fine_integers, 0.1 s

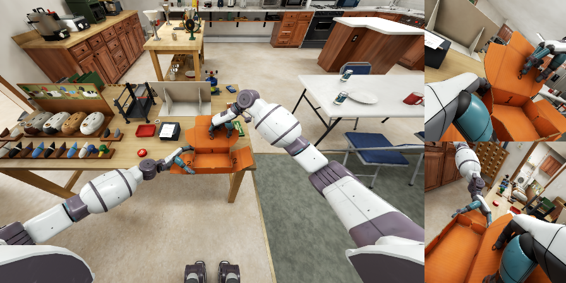R 656 -44 952, 0 0 -100, 8 100 0, 44, tips 22 13 153, 22 100 155, 8 54 93. L 565 99 835, -7 -91 -41, -100 9 -2, 119, tips 24 20 148, 31 -135 148, 8 -134 154. Base. Head 0 50. Camera 119 0 1534, 64 0 -77, 0 -100 0
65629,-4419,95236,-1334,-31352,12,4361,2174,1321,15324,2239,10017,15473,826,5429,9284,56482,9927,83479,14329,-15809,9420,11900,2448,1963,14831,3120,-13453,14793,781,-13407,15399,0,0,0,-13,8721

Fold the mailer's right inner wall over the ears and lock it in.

62544,-5683,95736,-1611,-31418,-269,2919,2174,2322,15324,2240,8817,15473,828,5437,9282,56374,10001,83090,14353,-15789,9313,11900,1915,733,15002,3040,-12379,15083,606,-11526,15628,-5,7,-1,-14,8714
